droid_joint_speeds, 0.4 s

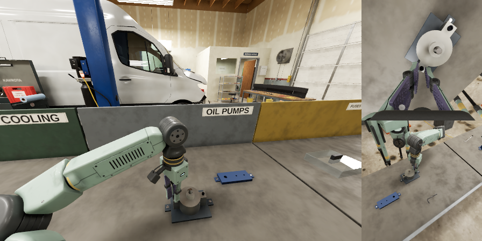R joints -57 102 60 126 62 106 164, 552 -48 73, 0 0 -100, -86 -51 0, 15. Torso joints 575. Base. Camera 248 -16 465, 92 -16 -35, -17 -98 0

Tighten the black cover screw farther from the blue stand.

[-0.11, 0.23, 0.09, 0.00, -0.11, -0.22, -0.97, 0.88, 0.001, 0.000, 0.000, 0.000]
